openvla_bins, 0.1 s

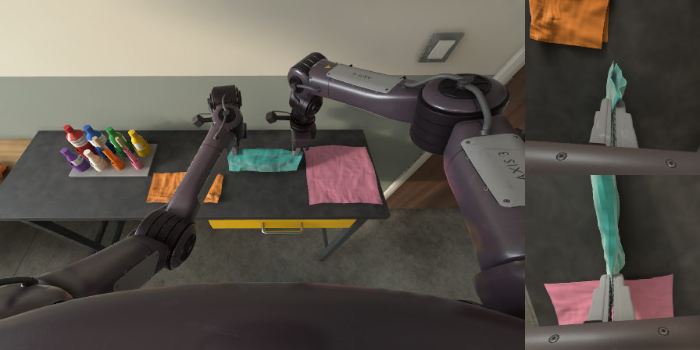R 110 -78 755, 0 53 85, 0 -85 53, 2. L -91 -80 755, 0 53 85, 0 -85 53, 3. Base. Head 0 57. Camera 1568, 0 -53 -85

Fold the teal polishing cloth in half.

129 136 129 135 128 128 10 128 135 129 134 128 128 10 128 128 128 128 128
